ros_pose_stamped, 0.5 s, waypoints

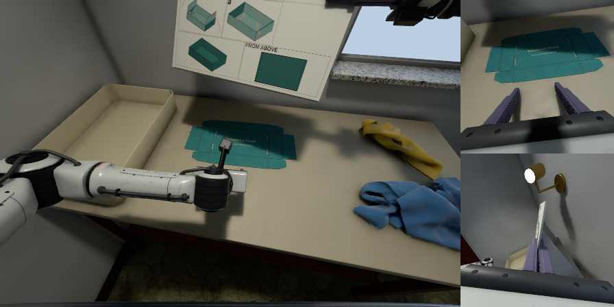R 634 -207 433, 38 92 -8, 78 -37 -50, 3. L 482 15 22, 66 -7 -74, -11 -99 0, 90. Base. Head 0 50. Camera 146 1 519, 64 0 -77, 0 -100 0
right_pose: {position: {x: 0.6340, y: -0.2074, z: 0.4327}, orientation: {x: -0.695, y: -0.233, z: -0.446, w: 0.513}}
right_gripper: {position: 0.0027}
left_pose: {position: {x: 0.4824, y: 0.0151, z: 0.0224}, orientation: {x: 0.932, y: -0.052, z: 0.357, w: 0.020}}
left_gripper: {position: 0.0900}
base: {forward: 0.0000, left: 0.0000, turn_left: 0.000}
head: {pan: 0.001, tilt: 0.880}

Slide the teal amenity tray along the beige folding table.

right_pose: {position: {x: 0.6343, y: -0.2080, z: 0.4334}, orientation: {x: -0.690, y: -0.231, z: -0.450, w: 0.517}}
right_gripper: {position: 0.0000}
left_pose: {position: {x: 0.5835, y: -0.0199, z: 0.0324}, orientation: {x: 0.913, y: -0.054, z: 0.403, w: 0.026}}
